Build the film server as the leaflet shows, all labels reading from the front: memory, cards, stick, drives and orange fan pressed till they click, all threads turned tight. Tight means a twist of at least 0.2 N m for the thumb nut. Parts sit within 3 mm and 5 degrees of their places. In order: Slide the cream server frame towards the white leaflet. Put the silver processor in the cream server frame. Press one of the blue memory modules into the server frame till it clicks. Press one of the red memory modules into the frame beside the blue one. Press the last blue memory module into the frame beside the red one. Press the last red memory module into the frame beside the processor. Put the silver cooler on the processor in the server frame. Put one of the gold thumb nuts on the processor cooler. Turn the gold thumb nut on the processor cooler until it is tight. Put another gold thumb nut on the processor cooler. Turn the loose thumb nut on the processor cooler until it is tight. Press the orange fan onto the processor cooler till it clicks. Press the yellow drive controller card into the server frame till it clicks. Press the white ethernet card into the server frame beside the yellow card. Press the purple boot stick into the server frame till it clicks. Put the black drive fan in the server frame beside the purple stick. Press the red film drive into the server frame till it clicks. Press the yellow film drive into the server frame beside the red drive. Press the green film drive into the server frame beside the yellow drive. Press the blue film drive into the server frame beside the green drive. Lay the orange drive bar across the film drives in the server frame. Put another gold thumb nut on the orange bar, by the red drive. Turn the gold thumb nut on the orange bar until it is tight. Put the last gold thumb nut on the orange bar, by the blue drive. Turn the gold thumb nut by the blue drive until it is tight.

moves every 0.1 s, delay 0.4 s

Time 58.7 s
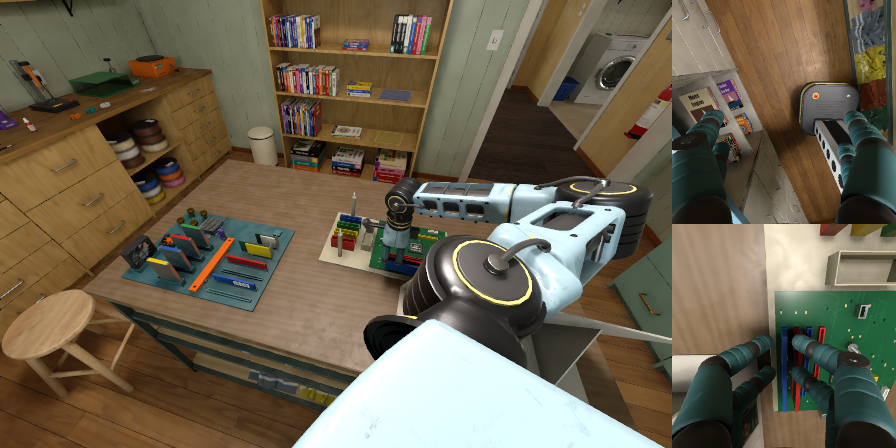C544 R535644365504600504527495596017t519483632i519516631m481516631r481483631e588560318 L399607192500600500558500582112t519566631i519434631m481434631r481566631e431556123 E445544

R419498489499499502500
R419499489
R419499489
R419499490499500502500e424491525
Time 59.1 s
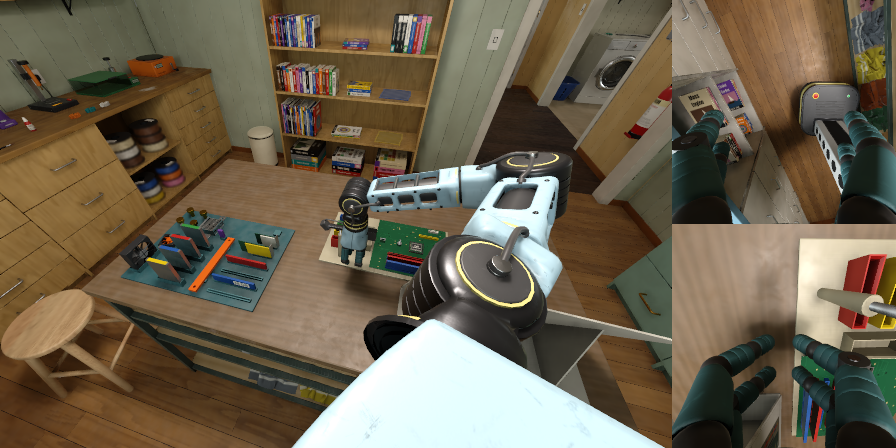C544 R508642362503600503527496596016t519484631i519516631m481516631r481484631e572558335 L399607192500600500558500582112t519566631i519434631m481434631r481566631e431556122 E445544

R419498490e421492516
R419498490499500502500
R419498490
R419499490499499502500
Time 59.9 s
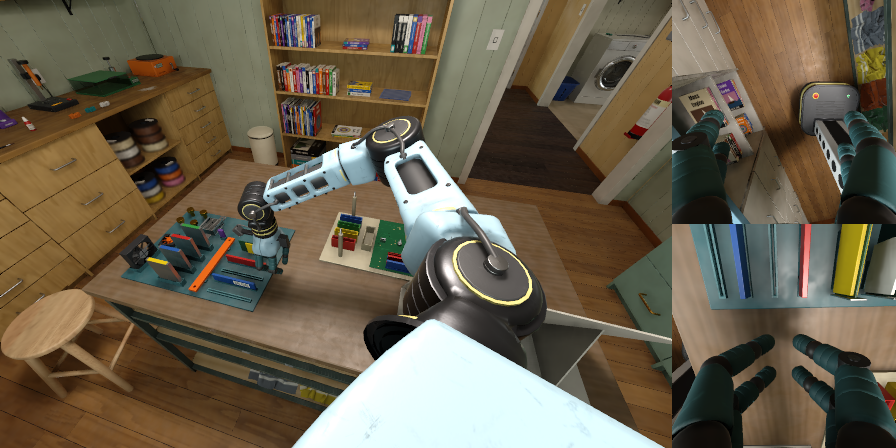C544 R454642355502600501526499597016t519484631i519516631m481516631r481484631e522555348 L399607192500600500558500582112t519566631i519434631m481434631r481566631e432556122 E445544

R478517497
hold
R499504501
hold
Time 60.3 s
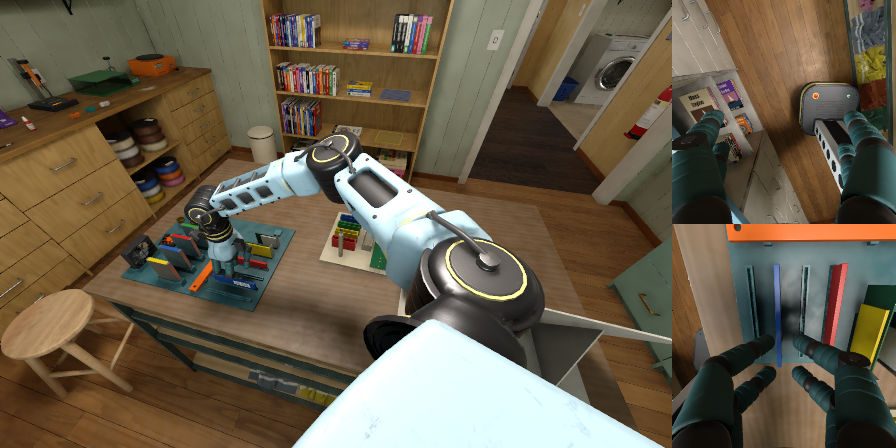C544 R431644352502600500526499597016t519484631i519516631m481516631r481484631e501560341 L399607192500600500558500582112t519566631i519434631m481434631r481566631e433556122 E445544

hold
hold
R501506502
R501512503499500501500
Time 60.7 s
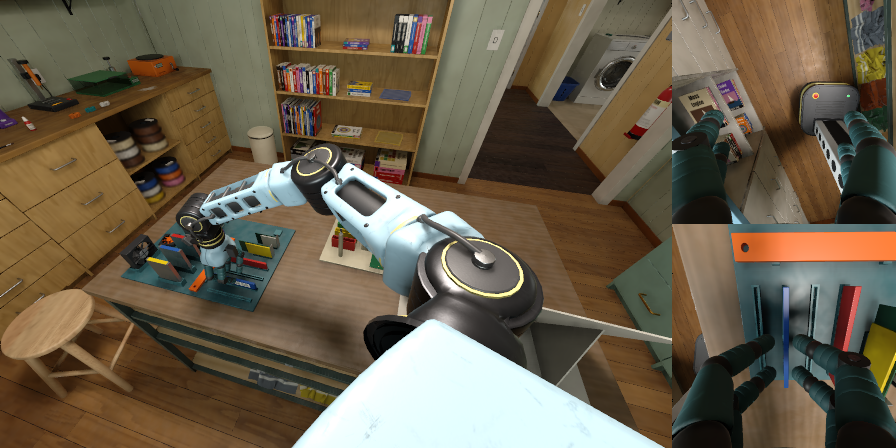C544 R429647352501600500525499597016t519484631i519516631m481516631r481484631e498562339 L399607191500600500558500582112t519566631i519434631m481434631r481566631e432557122 E445544

R501517502
R501518501
R501513500
hold
hold
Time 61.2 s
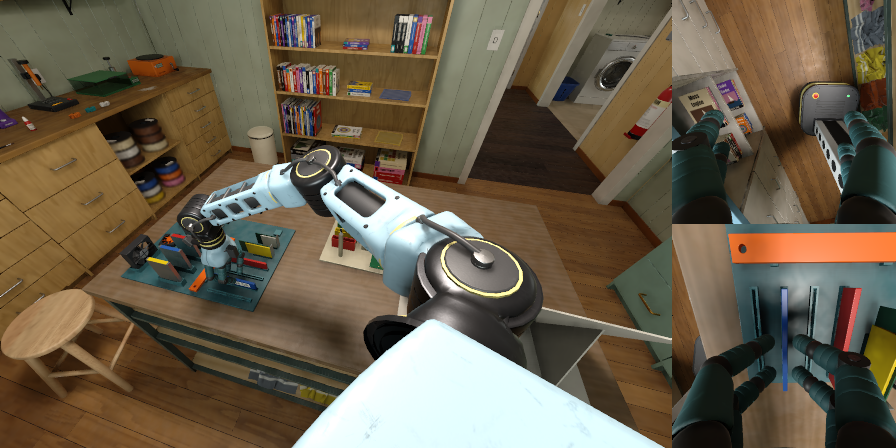C544 R429649353500600500525500597016t519484631i519516631m481516631r481484631e497564338 L399607192500600500558500582112t519566631i519434631m481434631r481566631e432557122 E445544

Rt500506500i500496500m500495500r500505500
hold
Rt500506500i500496500m500495500r500505500
Rt500506499i500496500m500495500r500505500
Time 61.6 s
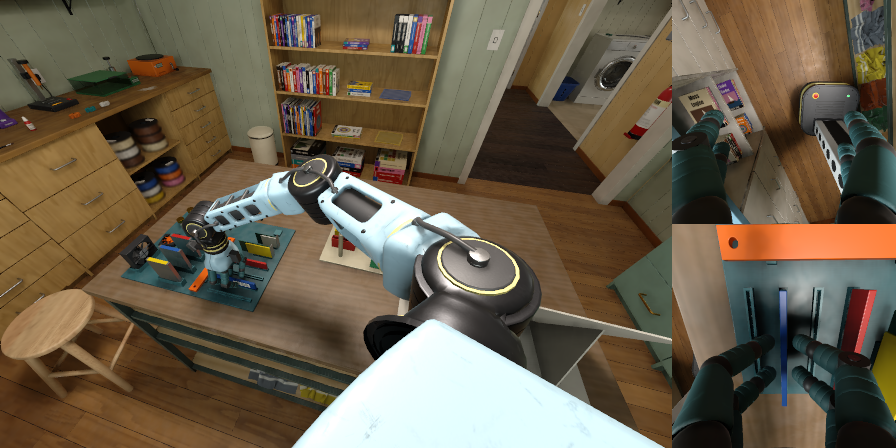C544 R428653353500600500525500597016t519484631i519516631m481516631r481484631e497566337 L399607191500600500558500582112t519566631i519434631m481434631r481566631e432557122 E445544

Rt500506500i500496500m500495500r500505500
Rt500501500i500496500m500499500r500505500
Rt500505498i500494498m500493497r500506498
Rt500513492i500481490m500480489r500518490
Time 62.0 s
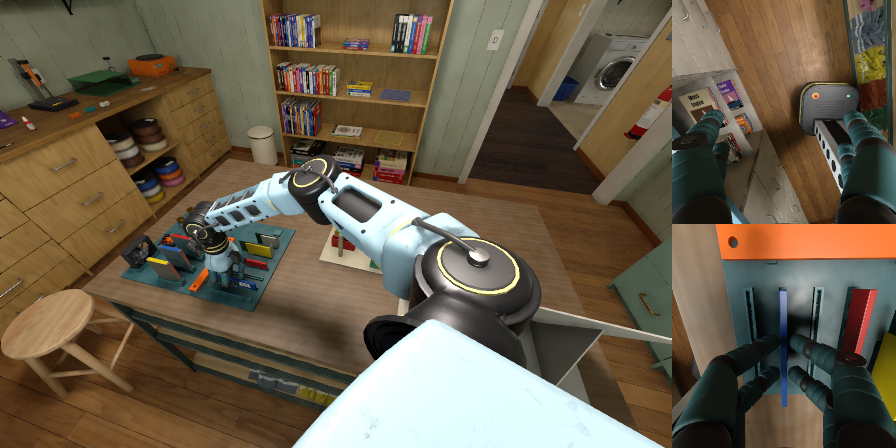C544 R428653353500600500525500597006t519490631i519512631m481511631r481489631e496566337 L399607191500600500558500582112t519566631i519434631m481434631r481566631e432557122 E445544

Rt500521487i500471481m500469480r500528481
Rt500522487i500468479m500467478r500531479
hold
hold
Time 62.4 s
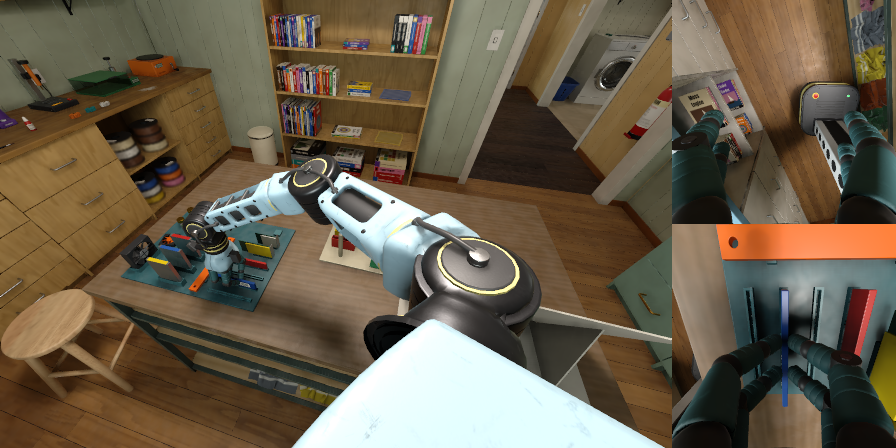C544 R428653353500600500525500597002t519493631i519510631m481510631r481492631e496566338 L399607192500600500558500582112t519566631i519434631m481434631r481566631e432557122 E445544

R503484500500502500500
R508469501500505500500
R528461504500519500500
R551463507500535500500e552468526
R569466509500547500500
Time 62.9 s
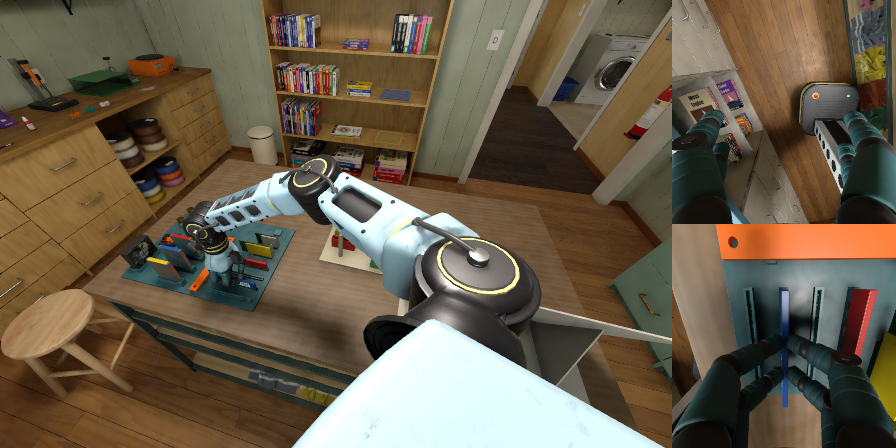C544 R429652353500600500526500597000t519493630i519509630m481509631r481493630e497565338 L399607191500600500558500582112t519566631i519434631m481434631r481566631e432557122 E445544

R578469510500552499500
R580470510499554499500
R579471509499555499500
R578471509499555499500
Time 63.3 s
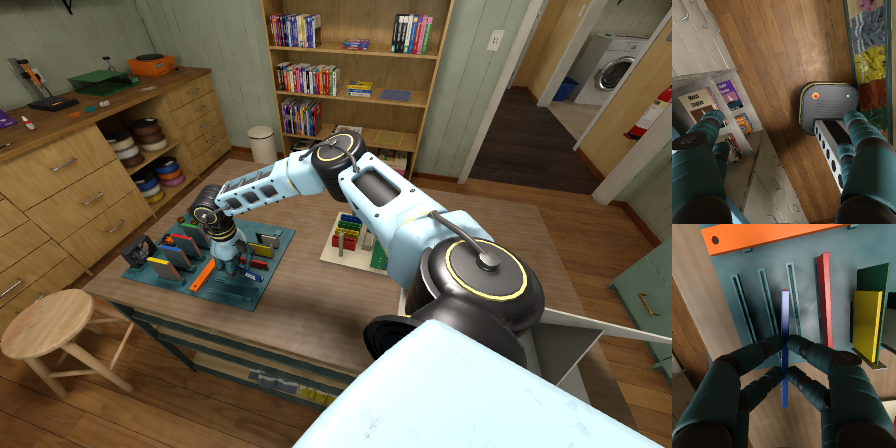C544 R441640355499600501555500584000t519493630i519509630m481509631r481493630e512555346 L399607191500600500558500582112t519566631i519434631m481434631r481566631e432557122 E445544

R579471509499555499500
R579470510500555499500
R579472509500555499500
R579482510500555499500
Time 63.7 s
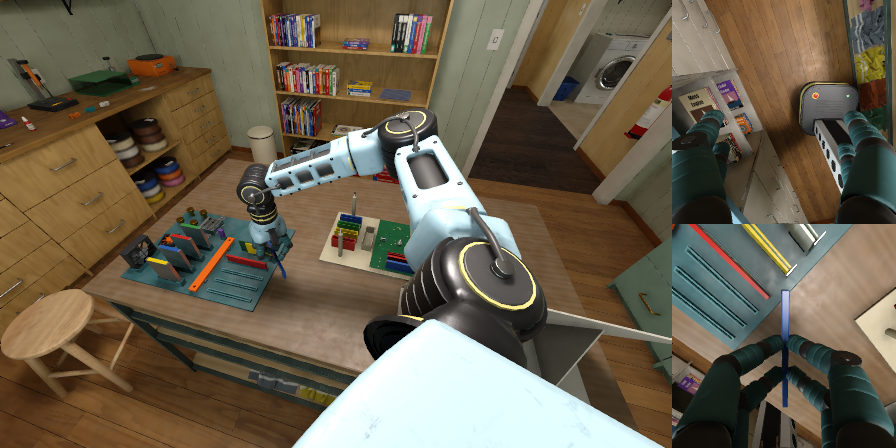C544 R467630358499600501593500536000t519493630i519509630m481509631r481493630e540551348 L399607192500600500558500582112t519566631i519434631m481434631r481566631e432556122 E445544

R580495510499555499500
R580509510499556499500e555524456
R581519510499556499500e548524453
R580524510500556499500e542522451
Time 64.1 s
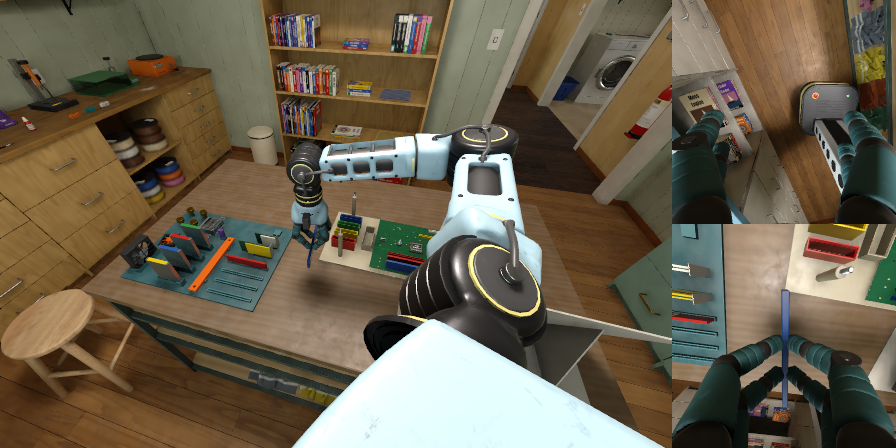C544 R493621362499600501597501474000t519493630i519509630m481509631r481493630e566556339 L399607192500600500558500582112t519566631i519434631m481434631r481566631e431556122 E445544

R580526509500555499500e535519452
R580527509500555499500e529515454
R580527510500555499500e523514457
R578528509500554499500e517511463
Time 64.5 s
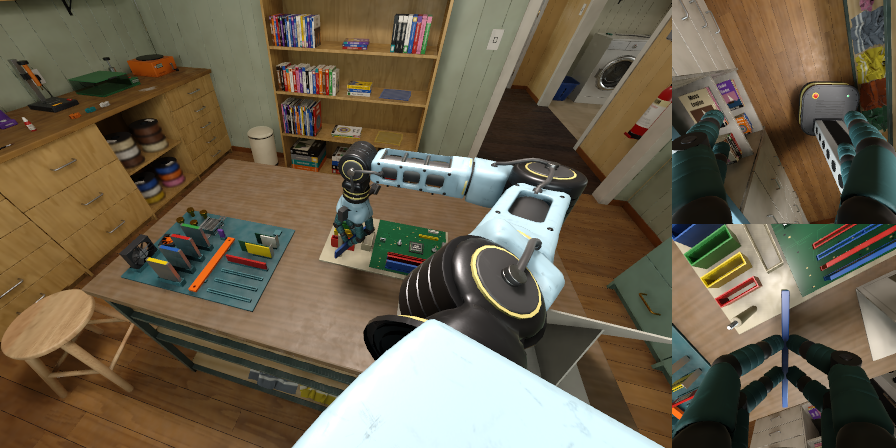C544 R519626366499600500562501421000t519493630i519509630m481509631r481493630e583564324 L399607192500600500558500582112t519566631i519434631m481434631r481566631e431556122 E445544

R571530509500549499500e512510470
R551535506500535499500e506508482
R530538503501520499500e501506494
R513528501t500520488i500469479e499504500
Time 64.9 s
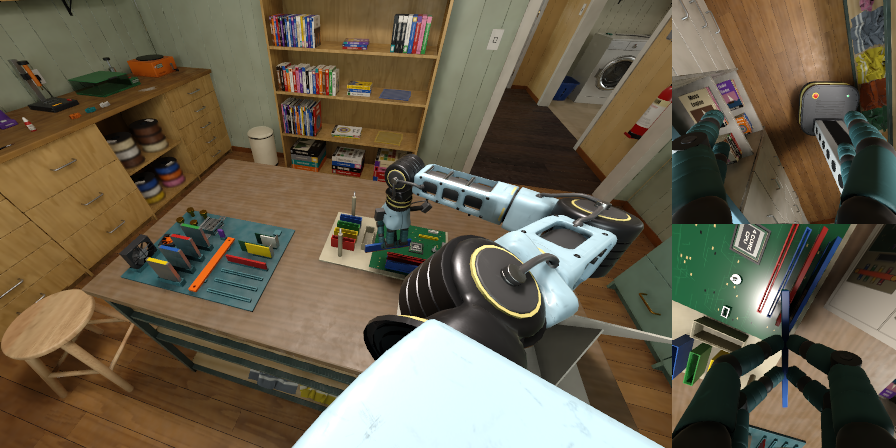C544 R545634369499600500504500400000t519493630i519509630m481509631r481493630e592569309 L399607192500600500558500582112t519566631i519434631m481434631r481566631e431556123 E445544

Re499502501
R501505499
hold
hold
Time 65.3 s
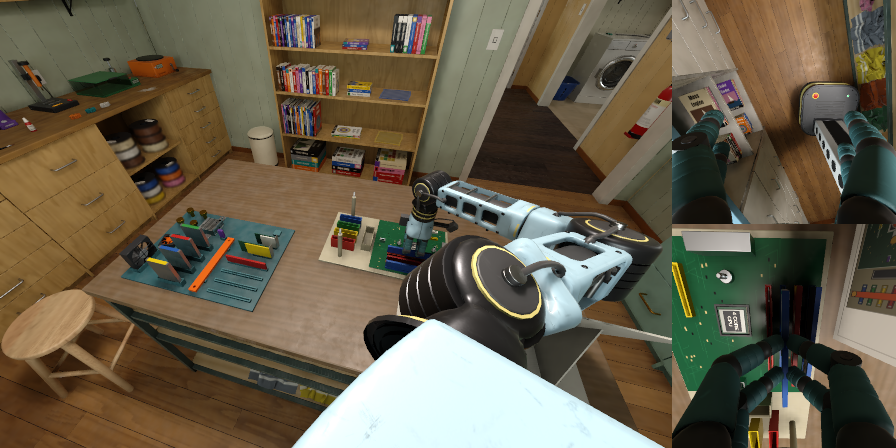C544 R558646371500600500473500404000t519493630i519509630m481509631r481493630e593571305 L399607192500600500558500582112t519566631i519434631m481434631r481566631e431556122 E445544

hold
hold
R500499500
R499499499
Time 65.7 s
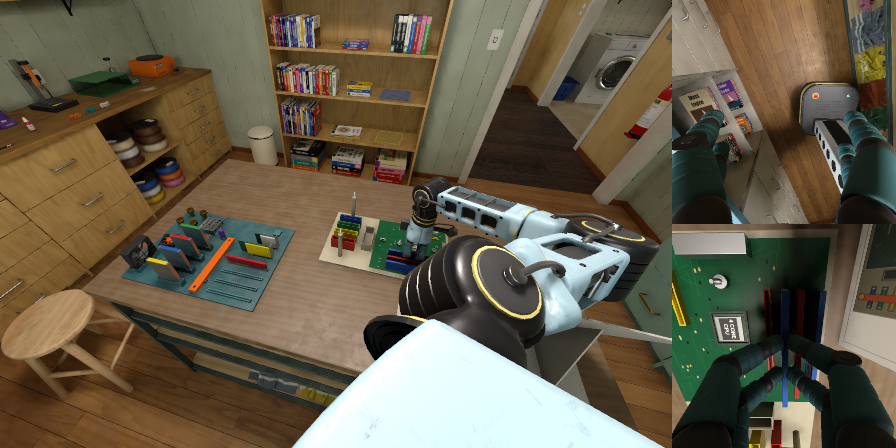C544 R558648370500600501473501404000t519493630i519509630m481509631r481493630e593571305 L399607192500600500558500582112t519566631i519434631m481434631r481566631e431556123 E445544

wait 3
R500500500499500500500
R501502501496500501500
R501503503494500501500
R500505503494499501500
R500506501
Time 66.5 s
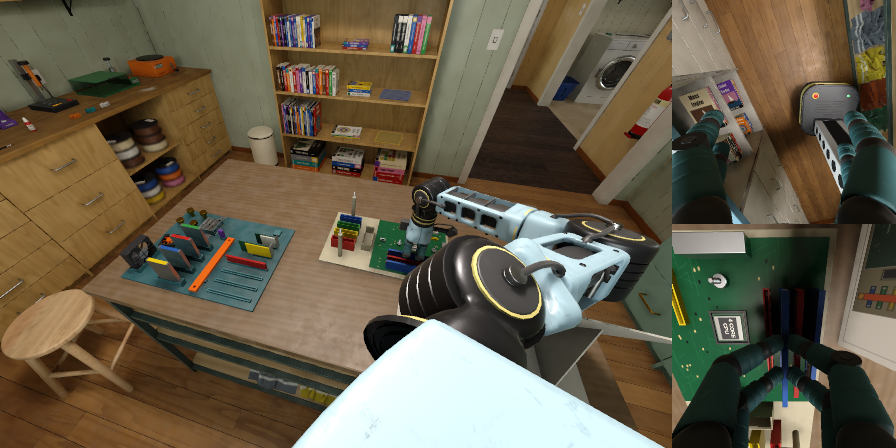C544 R558647370500600501473501404000t519493630i519509630m481509631r481493630e593571305 L399607192500600500558500582112t519566631i519434631m481434631r481566631e431556123 E445544

R500506500
R500506499
R500507499t500519489r500530479
R500508499
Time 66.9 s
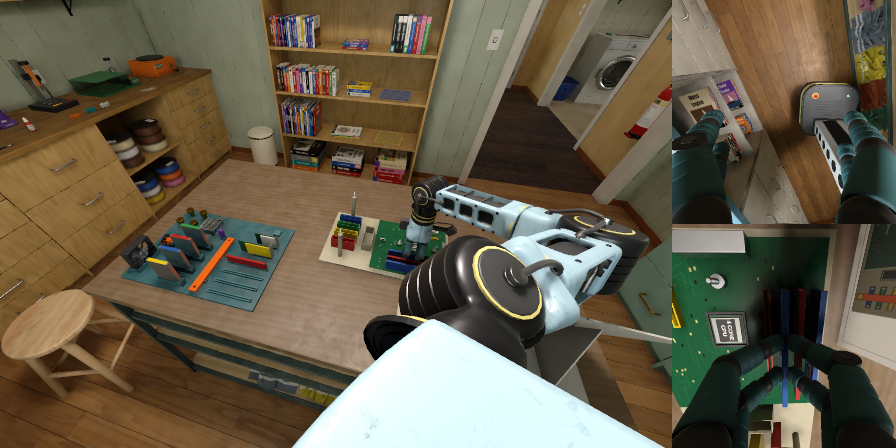C544 R558649371499600495473495404000t519493630i519509630m481509631r481493630e591571309 L399607192500600500558500582112t519566631i519434631m481434631r481566631e431556122 E445544

R500510499
R501511499
R501513499e498507500
R501514499t500521488i500470480e498507500
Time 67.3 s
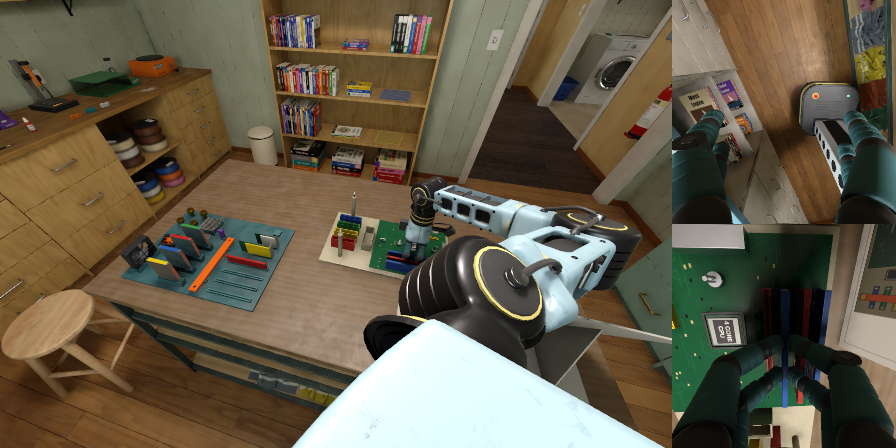C544 R558650372499600495473495404000t519493630i519509630m481509631r481493630e591571310 L399607192500600500558500582112t519566631i519434631m481434631r481566631e431557123 E445544

R501515499e498505501
R501501501
R501501501
hold
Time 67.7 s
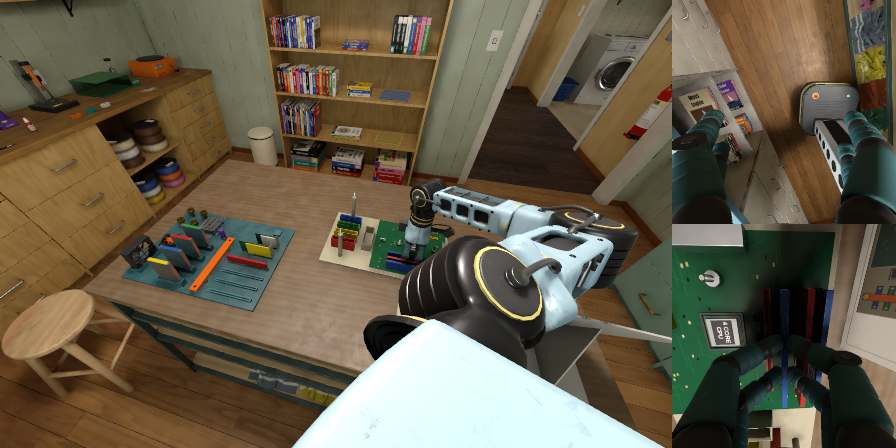C544 R558651372499600495473495404000t519493630i519509630m481508630r481493630e591572311 L399607192500600500558500582112t519566631i519434631m481434631r481566631e431557123 E445544

hold
hold
hold
hold
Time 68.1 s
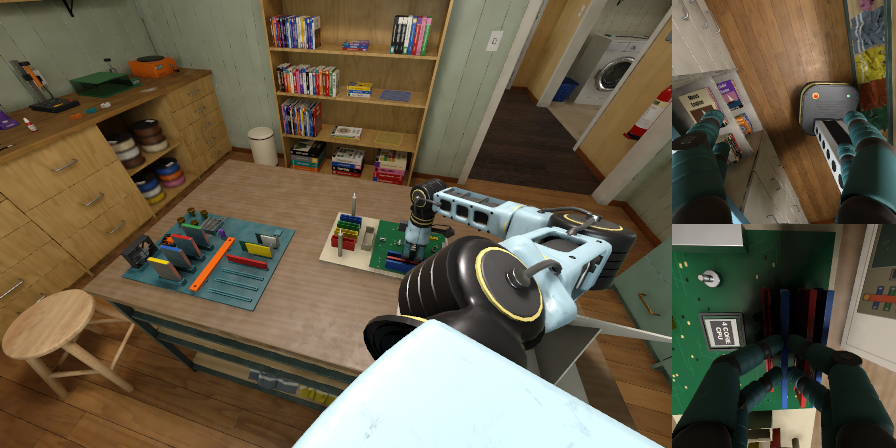C544 R558651372499600494474494404000t519493630i519509630m481509630r481493630e591572310 L399607192500600500558500582112t519566631i519434631m481434631r481566631e431557123 E445544

R501502501500501500500t500516491i500476486m500475485r500524486
Rt500506497i500491496m500491496r500509496
Rt500499500i500501500m500501500r500499500
Rt500497500i500503500m500503500r500497500
Rt500497500r500497500
Ri500502500
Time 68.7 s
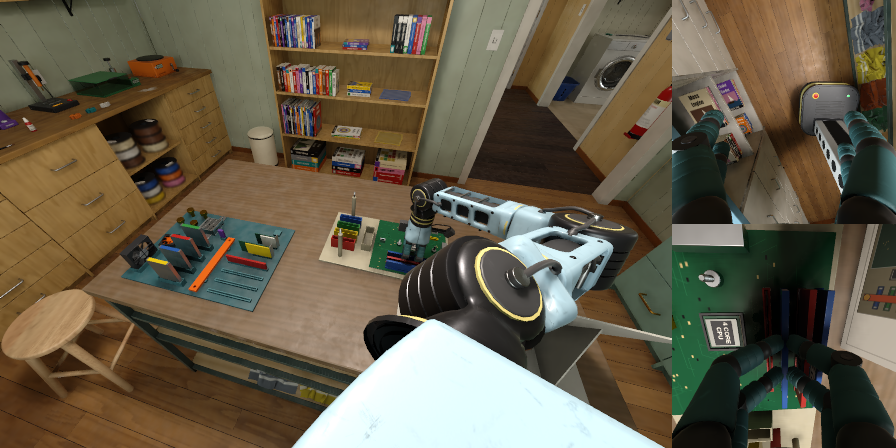C544 R558651372499600494473494404000t519493630i519509630m481509630r481493630e591572310 L399607192500600500558500582112t519566631i519434631m481434631r481566631e431556123 E445544

R500499499t500496500i500504500m500504500r500496500
R498487499t500495501i500506501m500505501r500496501
R492475498i500507501m500506501r500496501
R472472495i500507502
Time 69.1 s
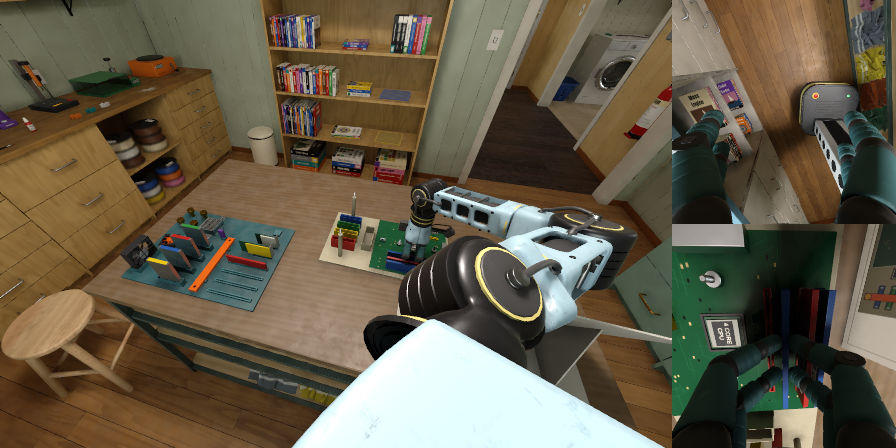C544 R558651372499600494473494404006t519490630i519512630m481512630r481490630e590572310 L399607192500600500558500582112t519566631i519434631m481434631r481566631e431556123 E445544

R450476491501499500500t500499500i500502501m500501500r500498500e495497511
R434481488t500499500i500498500e489498521
R428484487m500499500r500499500e484497528
R426484487501500500500e479490535
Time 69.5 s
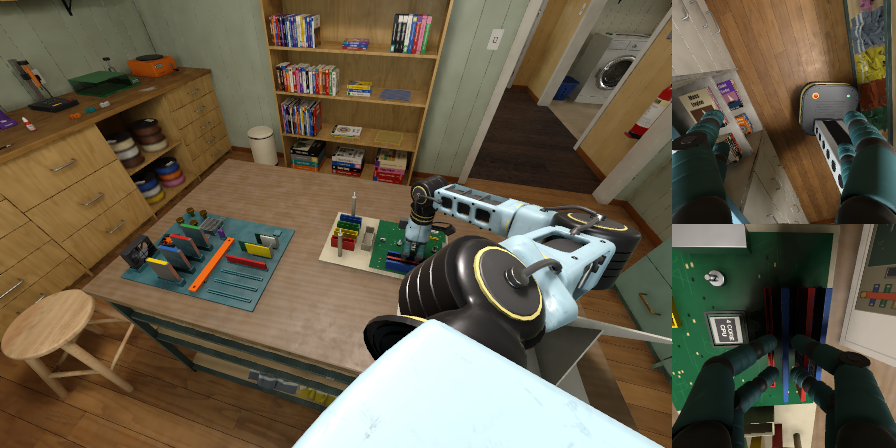C544 R556647371499600494473494404016t519485631i519517631m481516631r481486631e591570309 L399607192500600500558500582112t519566631i519434631m481434631r481566631e431556122 E445544

R427484487e473478542
R426485486e467473545
R426490486e459471547
R431507486501500501500e454475545
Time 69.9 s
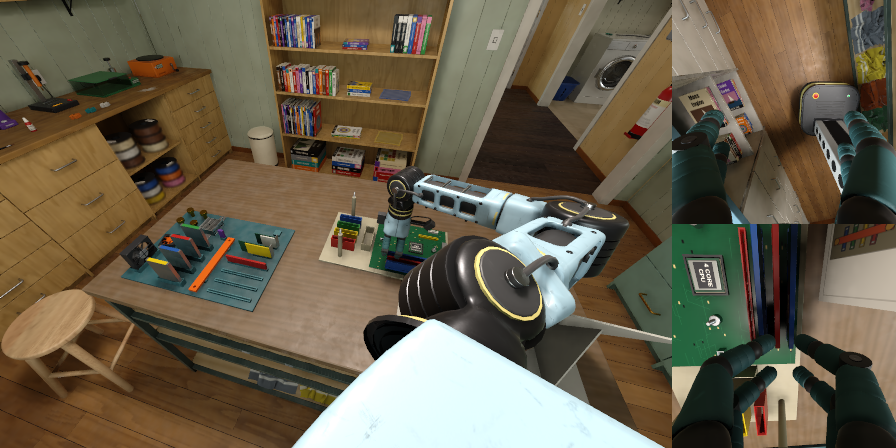C544 R536640368499600496473495404017t519484631i519517631m481516631r481484631e587569318 L399607192500600500558500582112t519566631i519434631m481434631r481566631e431556123 E445544

R440525488
R453535490
R465534492500500501500
R480523495
